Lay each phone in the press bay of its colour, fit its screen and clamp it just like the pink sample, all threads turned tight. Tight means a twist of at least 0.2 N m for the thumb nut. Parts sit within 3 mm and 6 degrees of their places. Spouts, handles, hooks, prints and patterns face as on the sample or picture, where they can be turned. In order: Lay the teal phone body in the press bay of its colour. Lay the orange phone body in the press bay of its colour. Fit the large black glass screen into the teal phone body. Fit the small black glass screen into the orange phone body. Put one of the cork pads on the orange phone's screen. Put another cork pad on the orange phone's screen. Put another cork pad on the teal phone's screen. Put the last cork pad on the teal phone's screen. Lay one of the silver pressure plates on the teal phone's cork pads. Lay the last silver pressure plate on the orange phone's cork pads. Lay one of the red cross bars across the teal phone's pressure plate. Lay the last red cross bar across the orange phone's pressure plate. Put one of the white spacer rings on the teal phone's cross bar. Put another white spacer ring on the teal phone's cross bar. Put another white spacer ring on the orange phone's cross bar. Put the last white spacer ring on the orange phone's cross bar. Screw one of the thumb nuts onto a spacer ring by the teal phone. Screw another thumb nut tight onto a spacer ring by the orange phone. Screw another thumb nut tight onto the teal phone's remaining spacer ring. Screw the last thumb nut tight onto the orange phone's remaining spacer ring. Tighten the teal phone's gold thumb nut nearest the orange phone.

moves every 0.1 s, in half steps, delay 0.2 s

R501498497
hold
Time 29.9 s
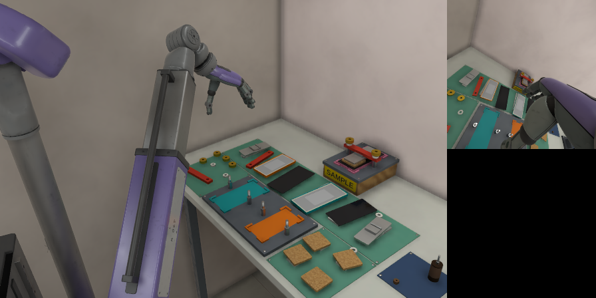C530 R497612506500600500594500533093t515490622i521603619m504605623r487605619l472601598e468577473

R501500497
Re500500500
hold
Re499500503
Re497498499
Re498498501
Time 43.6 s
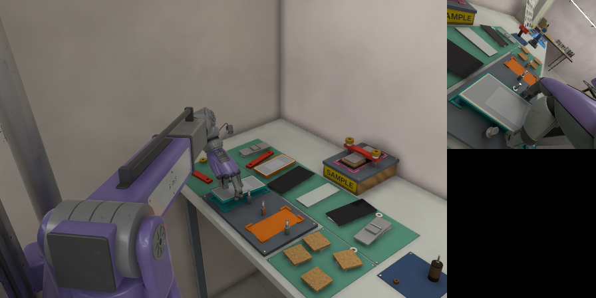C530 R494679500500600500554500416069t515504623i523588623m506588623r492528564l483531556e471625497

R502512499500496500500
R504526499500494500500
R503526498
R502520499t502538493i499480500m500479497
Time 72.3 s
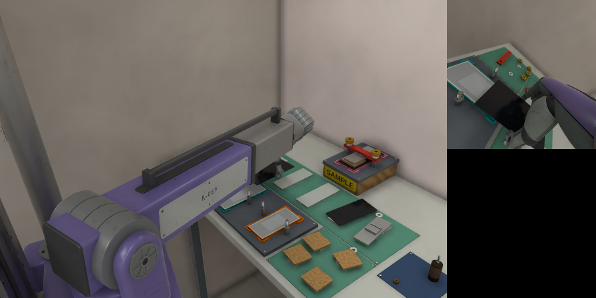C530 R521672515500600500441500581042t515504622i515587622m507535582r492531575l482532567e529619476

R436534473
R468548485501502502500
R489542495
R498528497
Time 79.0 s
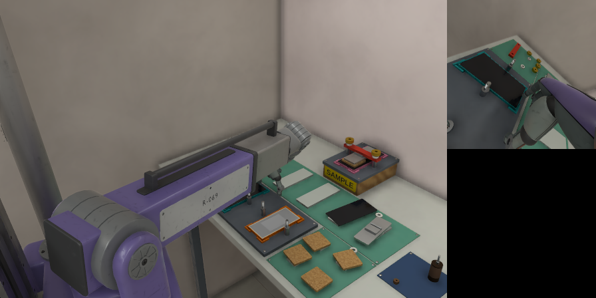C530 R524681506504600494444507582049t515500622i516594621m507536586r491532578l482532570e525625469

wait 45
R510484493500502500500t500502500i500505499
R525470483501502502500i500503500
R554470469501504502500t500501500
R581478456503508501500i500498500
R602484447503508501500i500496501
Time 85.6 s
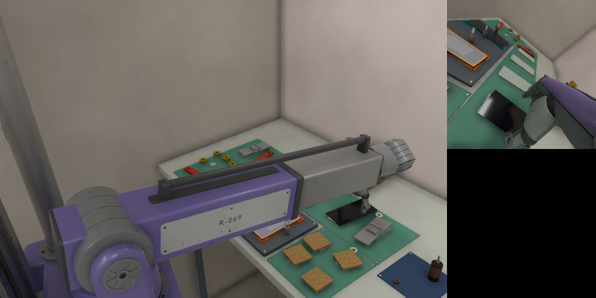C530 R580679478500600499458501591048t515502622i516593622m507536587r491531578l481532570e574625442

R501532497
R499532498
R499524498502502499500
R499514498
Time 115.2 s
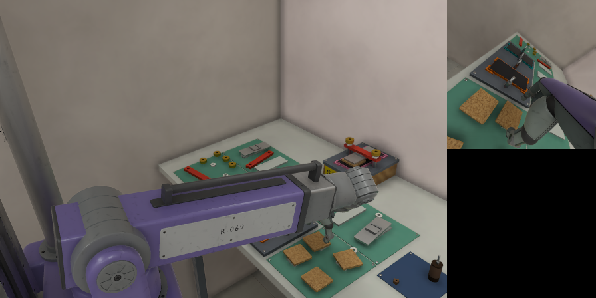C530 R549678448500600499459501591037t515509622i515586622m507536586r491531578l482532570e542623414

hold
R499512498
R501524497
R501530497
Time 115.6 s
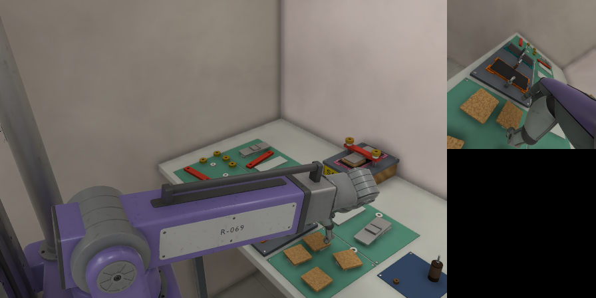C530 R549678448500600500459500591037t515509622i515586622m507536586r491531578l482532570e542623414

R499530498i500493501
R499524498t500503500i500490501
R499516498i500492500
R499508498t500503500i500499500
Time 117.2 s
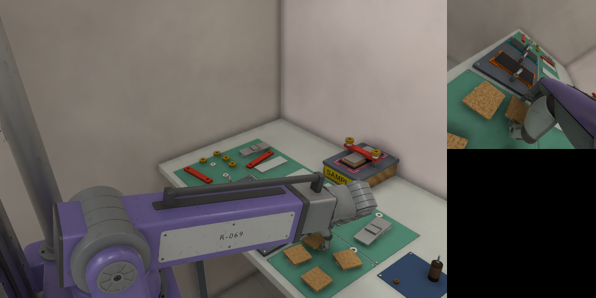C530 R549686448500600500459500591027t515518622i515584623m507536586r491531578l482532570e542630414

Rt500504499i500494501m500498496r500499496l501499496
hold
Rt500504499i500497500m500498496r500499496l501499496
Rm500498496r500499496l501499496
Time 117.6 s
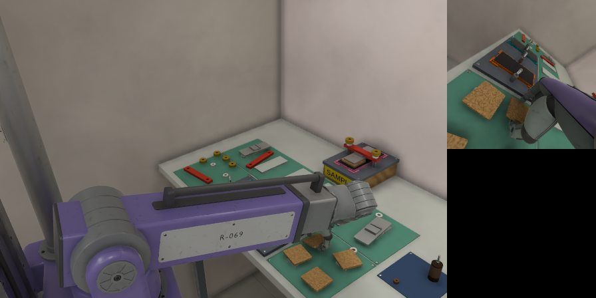C530 R549686448500600500459500591023t515519622i515580623m507535584r491531576l482532567e542630414

R499496498m500498496r500499496
R499488498t500503500i500498500m500499496r500499496l501500497
R496476505t500504500i500497500m500500497r500499496
R490460514500496500500t500504500i500496500m500500498r500500497
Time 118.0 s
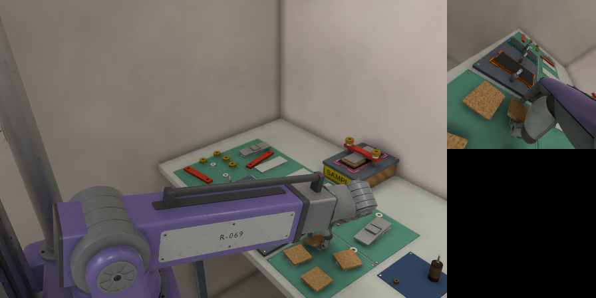C530 R549686448500600500459500591018t515522621i515578623m507533579r492529572l483531563e542630414

R484458520t500498501i500496500m499504509r500502508l499502509
R489474512t500501501i500493500
Rt500502501i500493500
Rt500504500i500493499
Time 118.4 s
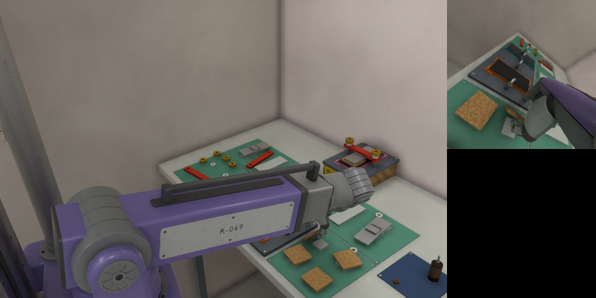C530 R547679451500600499457501590015t515524622i515573623m506535582r492530574l482532566e541624416

R499498498t500504500i501494499m500500501l500500501
R499498498t500504500i500496500
Rt500496500i500507501
R501496497t500492500i499511501
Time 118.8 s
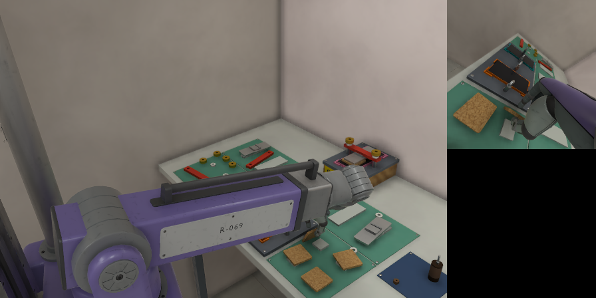C530 R547678452500600499457500590007t515528622i516564622m506537587r492531578l482532570e541623417

R501492497t500489500i500513500
Rt500489500i500511500
Rt500489500i500511500
Rt500491500i500509499
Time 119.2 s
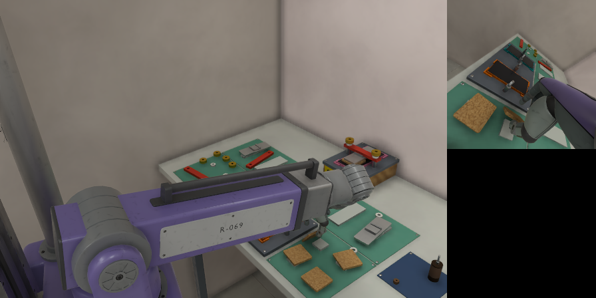C530 R547677451499600499457500590021t515520622i515576623m506536587r492531578l482532570e541623417

Rt500494500
hold
hold
hold
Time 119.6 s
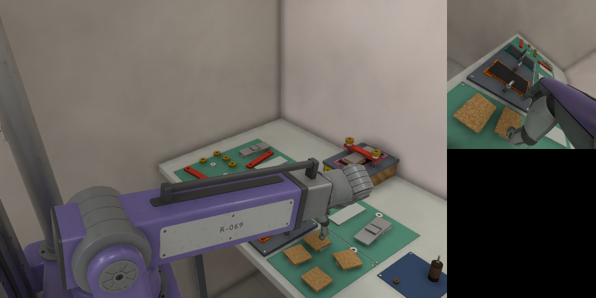C530 R547677451499600499457500590037t515509622i515586623m506536587r492531578l482532570e541623417

R506494494500496500500
R509490489500492500500
R513496487500490500500
R509504489500490500500
R506508491500492500500
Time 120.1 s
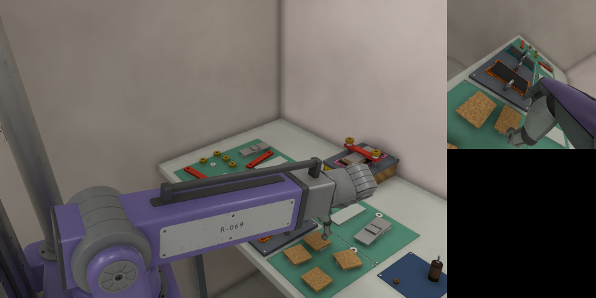C530 R549677450499600499453500588038t515509622i515586623m506536587r492531578l482532570e543622416

R503504493
R502502496
R501500497
hold
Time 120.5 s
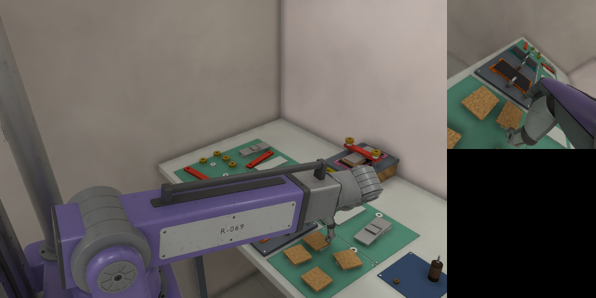C530 R550678449499600499450500587038t515509622i515586623m506536587r492531578l482532570e545623416

hold
R499512498502500499500
R499524498
R501532497
R501532497t500502500i500498500
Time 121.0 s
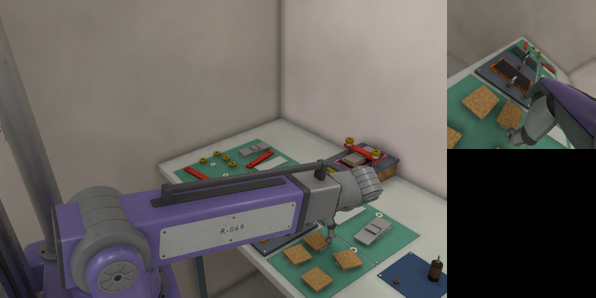C530 R550679449500600500450500587038t515509622i515586623m506536587r492531578l482532570e545624416

R499526498t500505500i500494500
R499516498i500496500
R499506498i500495500
Ri500493500
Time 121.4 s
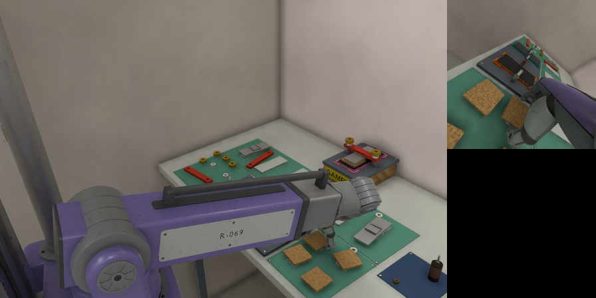C530 R550686449500600500450500587033t515512622i516582623m506536587r492531578l482532570e545630416

Rt500501500
Ri500496500
Rt500506499i500495500m500499496r500499496l501499497
Rm500498496
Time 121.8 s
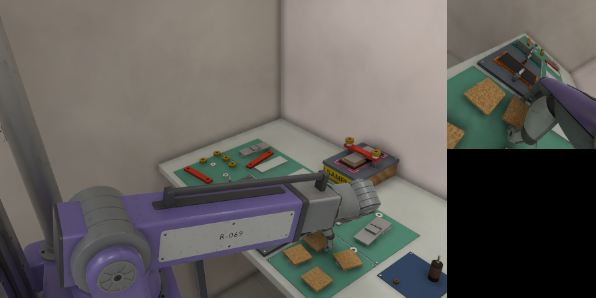C530 R550687449500600500450500587030t515512622i516578623m506536587r492531578l482532570e545630416

Rt500508499i500493500m500498496r500499496l502499496
Ri500492500m501498496r500499496l501499496
Rt500506500m501498496r500499496
Rm500499496r500499496l501500497
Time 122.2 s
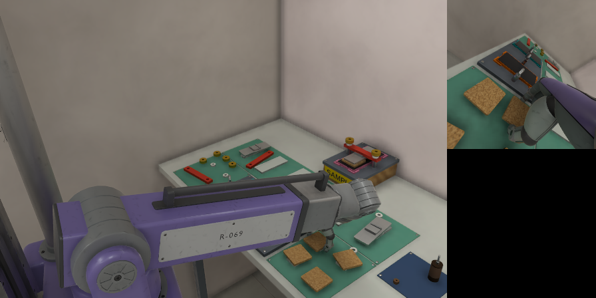C530 R550687449500600500450500587028t515514622i515578623m506534582r492530574l483531566e545630416

hold
R499496498m500500497r500500497l501500498
R499490498
R496476505
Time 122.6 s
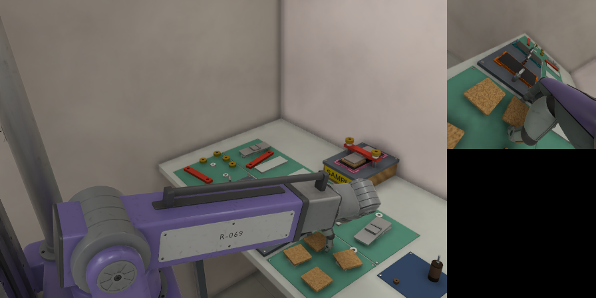C530 R550686449500600500450500587028t515513622i515578623m507533578r492529571l483531562e545630416

R490460514m500500499r499500497
R472448533500498500500
R452440558500496500500
R441446578500494500500
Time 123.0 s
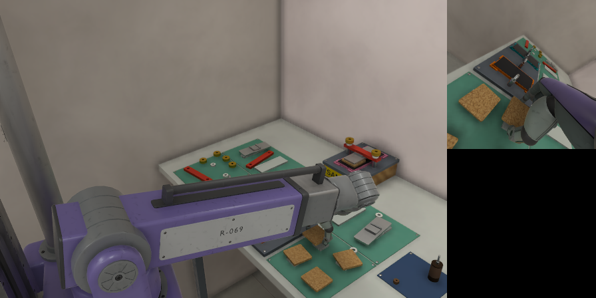C530 R547679452500600500450500586028t515512622i515577623m507533576r492529569l483531561e543624419

R437464585501494502500
R443494574501494502500
R458522552
R475536531
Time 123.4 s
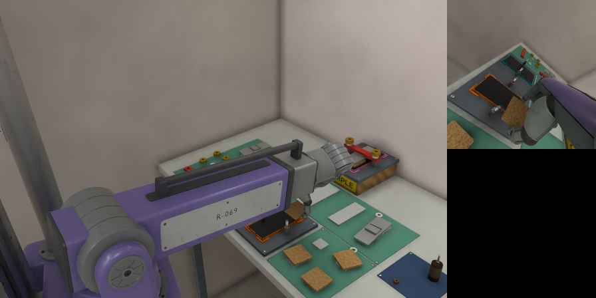C530 R536672467500600499447501585028t515512622i515577623m507533576r492529568l483531561e535618429

R487532516
R494520506
R496510501
R499506498
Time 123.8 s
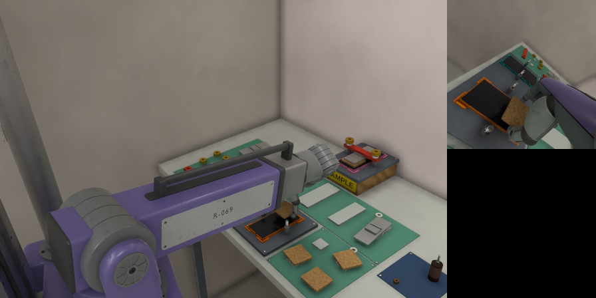C530 R531678473500600499446500584028t515512622i515577623m507533576r492529568l483531561e531623436

hold
hold
R499498498
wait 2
R499506498502498499500
R499514498
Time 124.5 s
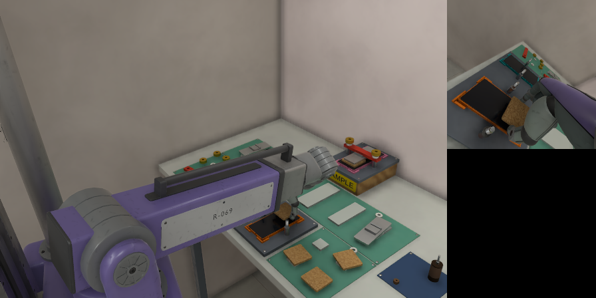C530 R531679474500600500446500584028t515512622i515577623m507533576r492529568l483531561e530624437

R499516498
R499510498t500505499i501495500r500500499
R498504497t500502500i500498500l500500501
Rt500499500i500501500r499500500l499500500
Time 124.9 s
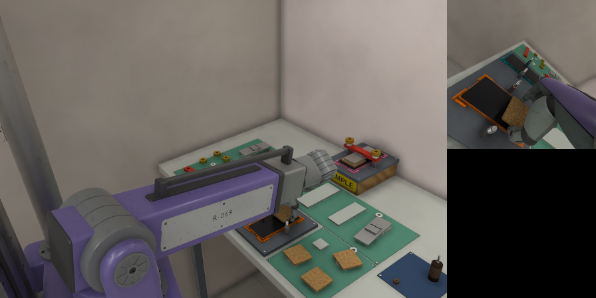C530 R531682474500600500445500584028t515512622i515577623m507533576r492529568l483531561e530627437

Rr499500500l501500500
Rt500499500i500501500r500500499l501500500
Rt500499500i500501500r501500500l501500500
Rt500497500i500503500
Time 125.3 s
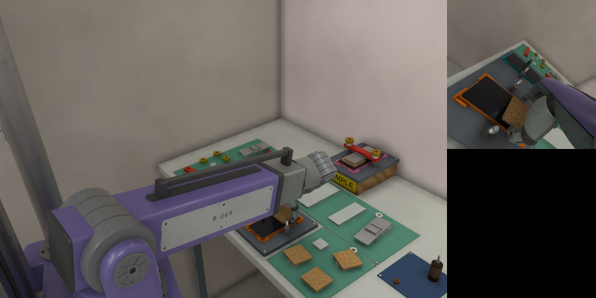C530 R531683474500600500445500584030t515511622i515579623m507533576r491529569l482530560e530627437

Rt500496500
Ri500503500m500500502r499500502l500500502
Rt500499500i500503500m500500505r499500503
Ri500503500m500502508l500500505
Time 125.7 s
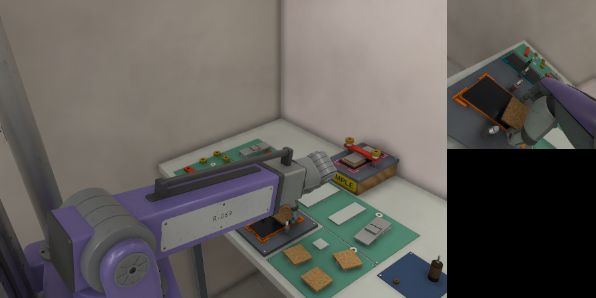C530 R531683474500600500445500584035t515508622i515582623m507533576r492529569l483530560e530627437

Rt500501500i500503500m499503507r500501503l500502507
Rm499503505r500501503
Rm500501503r500501503l500502505
Rr500501503l500501502
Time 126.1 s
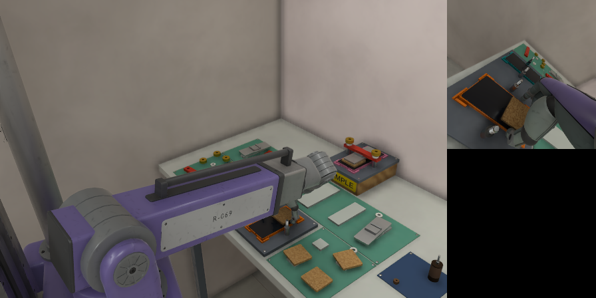C530 R531683474500600500445500584038t515508622i515586623m506535584r491530574l482531566e530627437

Rm500500501r500501502l500501502
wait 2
R509482499500508500500t501499500i500502500
R520468501500520500500
R540470502500538500500
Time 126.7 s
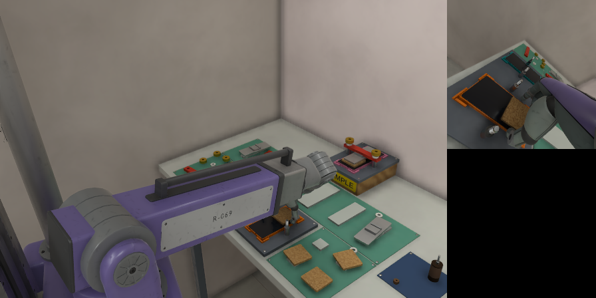C530 R531682474500600500445500584038t515508622i515586623m506536586r491531578l482533570e530627437

R556482501500556500500
R568488498502570499500
R569490495502578499500
R562490488502582499500
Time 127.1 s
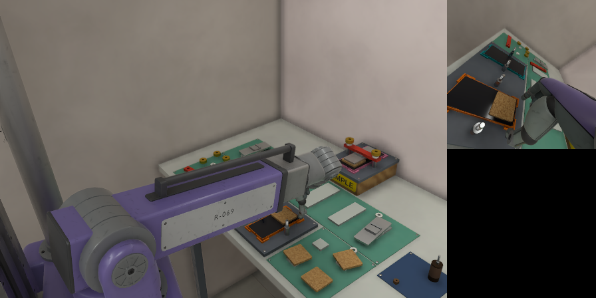C530 R540678475499600500474500596040t515507622i515588622m506536586r491531578l482533570e531623434

R552492480499582498500
R537492473499582498500
R529492468501582497500
R525494465501582497500
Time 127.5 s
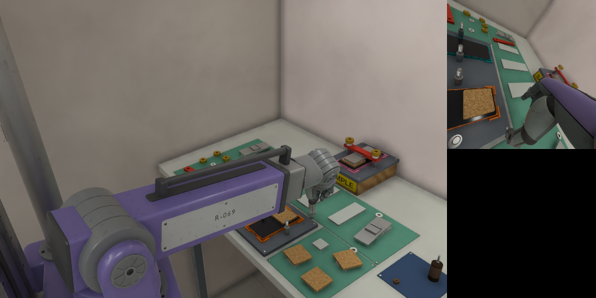C530 R553676471499600500537501593040t515507622i515588622m506536586r491531578l482533570e527621429

R523494466501582497500
R524496467499582498500
R524496467499582498500
R526498466499584498500
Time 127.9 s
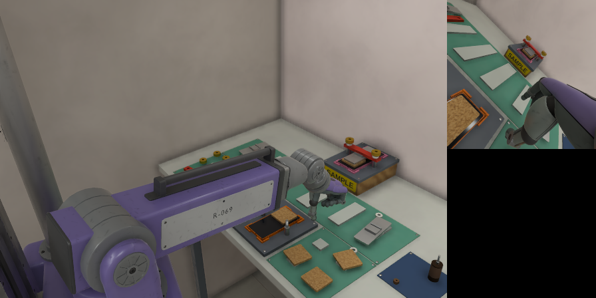C530 R557675466499600501578500563040t516507622i515588622m506536586r491531578l482533570e520621429

R524498467499582498500
R526500466499582498500
R526500463499584498500
R526500463497582499500
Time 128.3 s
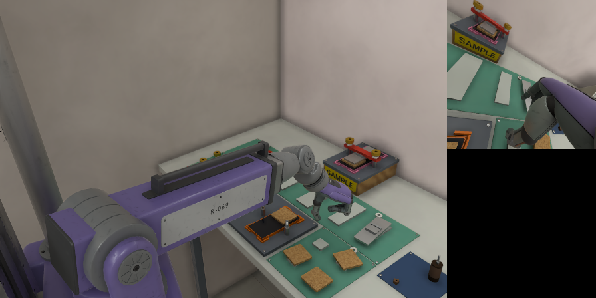C530 R562675459499600501600501509040t516507622i515588622m506536586r491531578l482533570e517620434

R524502460497582499500
R518504452497582499500
R510504443497584499500
R499504433498582501500
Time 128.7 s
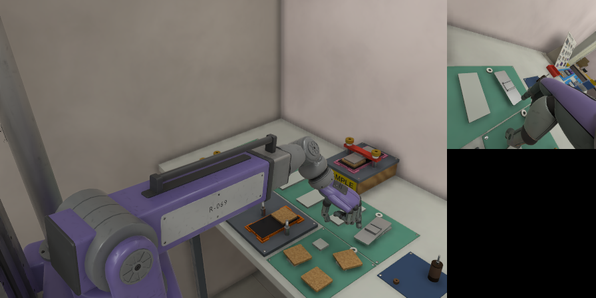C530 R568676452500600501588500453040t516507622i515588622m506536586r491531578l482533570e523621443

R490504427498578501500
R484504432498568501500
R484504443498556501500
R488504460498538501500
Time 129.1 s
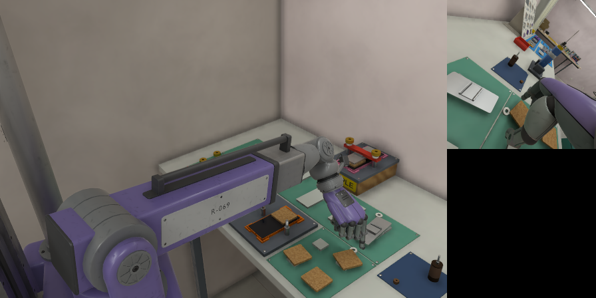C530 R567677437501600501544500410040t516507622i515588622m506536586r491531578l482533570e532622443

R492502474498524501500
R496500486498512501500
R497500492498506501500
hold
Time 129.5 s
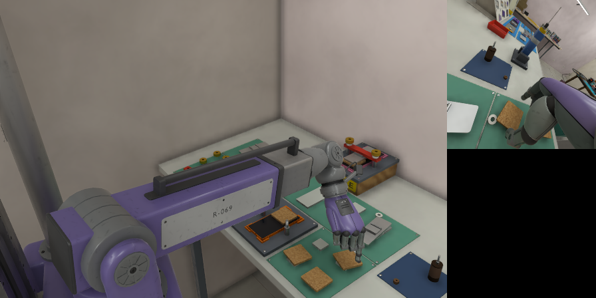C530 R565678432501600500526500403040t516507622i515588622m506536586r491531578l482533570e535623441

R499498496
hold
hold
hold
